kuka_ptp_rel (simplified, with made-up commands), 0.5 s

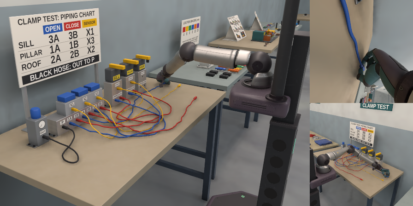R joints -5 87 -51 58 -1 6 7, 722 -335 3, -9 -74 -67, 99 -12 0, 2, tips 17 34 106, 19 59 108, 6 44 64, -10 41 57, -21 41 52. Torso joints 743. Base. Camera -214 1517 671, 45 -82 -37, -87 -49 2

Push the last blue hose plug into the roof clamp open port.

PTP_REL {A1 -3.15, A2 -8.25, A3 1.41, A4 13.77, A5 -5.72, A6 -13.39, A7 -5.95}
GRIP(0.0)
SET_thumb({thumb_x -1.7, thumb_y -11.0, thumb_z 7.4})
SET_index({index_x -2.4, index_y 10.2, index_z 7.8})
SET_middle({middle_x 0.0, middle_y 1.8, middle_z -1.4})
SET_ring({ring_x -0.5, ring_y 2.6, ring_z -1.7})
SET_little({little_x -0.4, little_y 1.2, little_z -1.0})
